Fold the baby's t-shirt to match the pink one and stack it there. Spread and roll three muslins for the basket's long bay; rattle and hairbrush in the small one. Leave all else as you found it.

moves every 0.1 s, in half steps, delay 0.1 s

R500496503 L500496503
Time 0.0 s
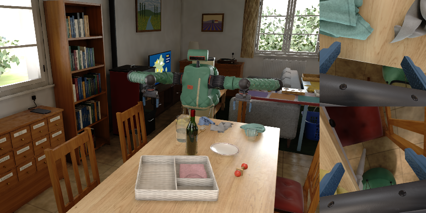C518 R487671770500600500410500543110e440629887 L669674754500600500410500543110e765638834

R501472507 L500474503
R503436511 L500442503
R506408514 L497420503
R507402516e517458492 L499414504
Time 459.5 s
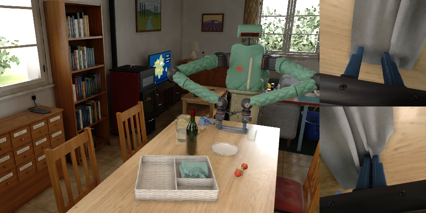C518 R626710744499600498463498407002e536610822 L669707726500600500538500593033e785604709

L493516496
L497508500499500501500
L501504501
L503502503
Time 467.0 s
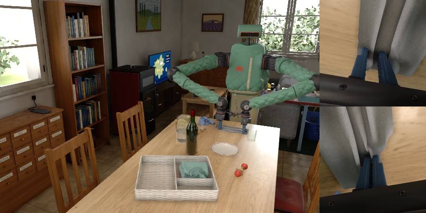C518 R626710744499600498463498407002e537610822 L668710725500600500538500593019e783606709

hold
hold
L500500503
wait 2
L500500503500500500496
L500498503
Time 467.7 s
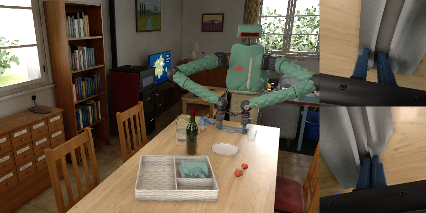C518 R626710744499600498463498407002e537610822 L668710725500600500538500593016e783606709

hold
L501498501500500500497
hold
L501498501500500500503
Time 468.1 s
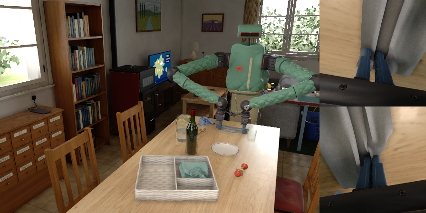C518 R626710744499600498463498407002e537610822 L668710725500600500538500593009e783606709

L500498503500500500497
hold
L500498503500500500497
L501498501
L501498501500500500495
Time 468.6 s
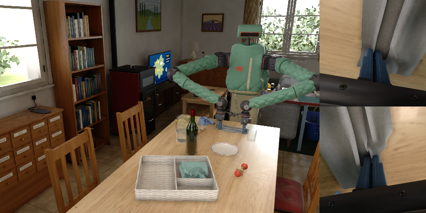C518 R626710744499600498463498407002e537610822 L668710725500600500538500593003e783606709

hold
hold
hold
hold
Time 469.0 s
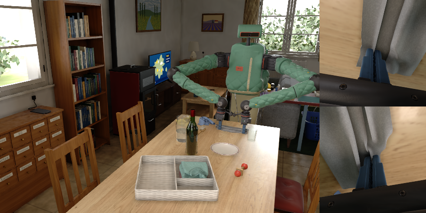C518 R626710744499600498463498407002e537610822 L668710725500600500538500593002e783606709

hold
L500496503
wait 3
R501480501501500499500 L501480504
R501460501504500499500 L503460506
R503444506 L504446510e506472497
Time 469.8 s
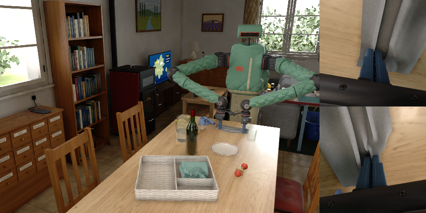C518 R626708743500600499463499407002e536610822 L668708725500600500538500593002e783605709

R504436510 L508438514
R504434513e493470504 L507434516
R504436513e497470500 L507436516
R506434511e497470500 L507434513
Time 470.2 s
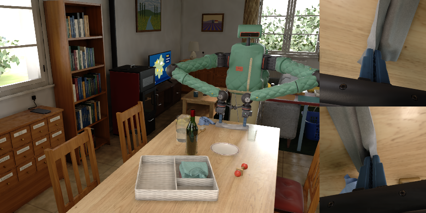C518 R626697745500600500463500407002e535604823 L669697727500600500538500593002e786598709

R504438510e497472500 L507438513
R501434501 L501434504
R499430496 L499430496
R496428493 L496428490e500466500
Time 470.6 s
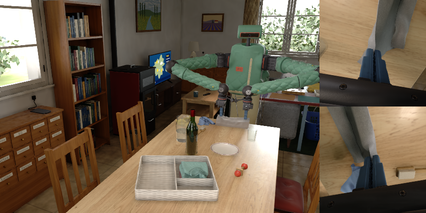C518 R627681746500600500463500407002e533596825 L670681729500600500538501593002e789592709

R496428493 L497430492e500466500
R497428492 L496428493e500468500
R496432490 L497430492e496472501
R494440486 L494440486e497476500
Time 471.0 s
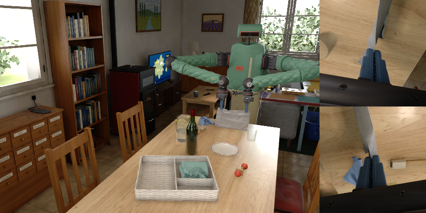C518 R626666744500600500463500407002e533588825 L669666727500600500538500593002e791583710

R493450482 L493450482
R492454480 L492454480
R493456482 L492456480
R493454482 L490454482
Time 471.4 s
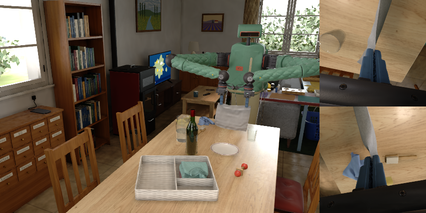C518 R624656740500600500463500407002e533583825 L667656722500600500538500593002e791578710

R493456482 L492456483
R496474490 L496474490
L499490499
hold
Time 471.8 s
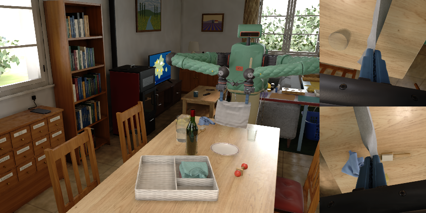C518 R623649737500600500463500407002e533579825 L666649719500600500538500593002e791575711

hold
hold
hold
L501496501
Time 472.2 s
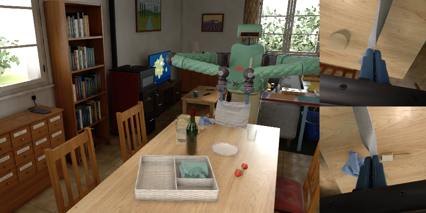C518 R623649737500600500463500407002e533579825 L666649719500600500538500593002e791575711

hold
hold
hold
hold
